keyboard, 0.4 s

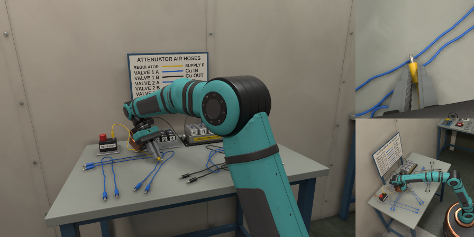R -103 350 792, 41 84 -35, -65 0 -76, 11. Camera 380, -1 24 97, 100 4 0

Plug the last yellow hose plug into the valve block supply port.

> a23 r65 w10 i13 e14 j11 x11
